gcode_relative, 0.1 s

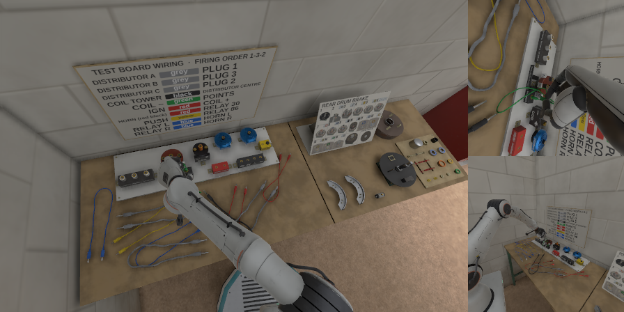R 692 447 137, 47 -43 -77, 44 87 -21, 0, tips 24 60 155, 25 85 156, 9 64 89, -14 61 80, -31 59 73. Base. Camera 360 365 989, 43 -14 -89, -9 -99 11

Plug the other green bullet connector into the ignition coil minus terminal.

G91 G1 X10.0 Y-7.9 Z5.6 A-0.8 B-3.0 C-0.3 S0.0
